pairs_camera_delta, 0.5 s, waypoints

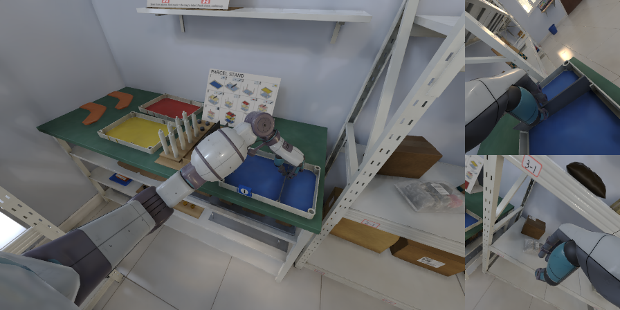R 650 74 258, 0 73 68, 39 -63 67, 28, tips 21 34 153, 30 82 155, 6 82 155. L 221 72 724, 15 63 76, -92 -19 34, 1, tips 21 -45 153, 34 -66 155, 8 -67 155. Base. Head 23 42. Camera 595, 0 -74 -67

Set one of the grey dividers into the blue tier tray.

R: position x=+0 y=+0 z=+0 grip=+1 thumb thumb_x=+0 thumb_y=+0 thumb_z=+0 index index_x=+0 index_y=+0 index_z=+0 middle middle_x=+0 middle_y=-1 middle_z=-1 | L: position x=+0 y=+0 z=+0 grip=+18 thumb thumb_x=+0 thumb_y=+10 thumb_z=+0 index index_x=+0 index_y=-13 index_z=-1 middle middle_x=+0 middle_y=-11 middle_z=-1 | base forward=+0 left=+0 turn_left=+0.0 | head pan=+0.1 tilt=+0.0
